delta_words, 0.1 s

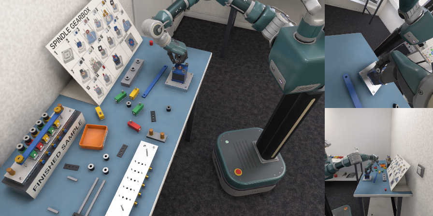R 67 810 902, 1 100 0, 99 -1 13, 7, tips 15 36 124, 24 58 125, 7 59 125, -10 43 56, -22 42 51. Base. Camera 915, 0 79 61, 100 0 0

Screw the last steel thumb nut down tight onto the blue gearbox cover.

R left 1 up 1 away 2 tipnear 1 cw 30 close 7t504510497i499497499m499495498r500500500l500500500 B500500500
